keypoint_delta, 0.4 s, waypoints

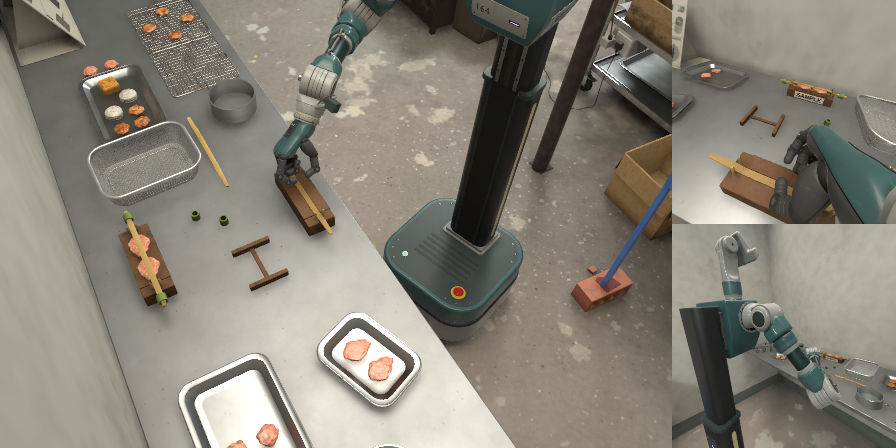R -84 1050 921, 23 88 -41, -87 0 -49, 10, tips 18 29 106, 18 64 107, 6 43 74, -10 40 66, -22 39 60. Base. Camera 1134, 0 80 61, 100 1 0

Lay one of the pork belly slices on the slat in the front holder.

R500497500497501498505501502t500501500i500501500m500500501r500500501l500500500 B500500501
